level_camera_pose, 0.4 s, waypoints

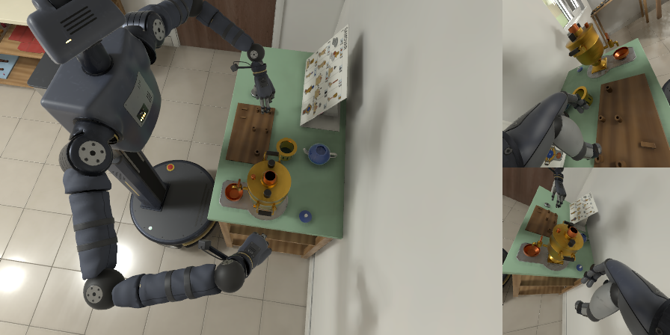R 13 969 154, 0 100 0, 62 0 79, 34, tips 15 22 125, 23 71 125, 7 71 126, -10 40 66, -21 39 59. L 60 1158 819, 2 100 -7, -35 7 93, 69, tips 15 -5 124, 23 -89 125, 6 -89 125, -10 -40 66, -21 -39 59. Base. Camera 1313, 1 92 40, 100 -1 0
R503742289500600500562500579034t500500500i500500500m500500500r500500500l500500500 L515790455502600493465507593069t500500500i500500500m500500500r500500500l500500500 B500500500

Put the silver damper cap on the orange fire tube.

R503742288500600500562500578033l501500499 L512805488501600499455501589070
